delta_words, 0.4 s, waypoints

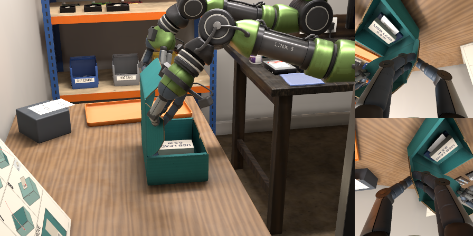R -80 415 1274, -27 86 -43, 74 -9 -66, 0, tips 0 -8 144, 12 5 145, -12 9 146. L -48 415 1005, -37 86 35, -55 9 -83, 0, tips 0 8 145, 12 -4 146, -12 -10 146. Base. Camera 596, -1 38 92, 100 2 0

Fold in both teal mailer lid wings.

R right 10 near 12 tipnear 3 cw 18 tipright 1t500519490i500488494m500482491 L right 8 away 12 tipaway 3 ccw 18 tipright 1t500480489i500515493m500516493 B500500500
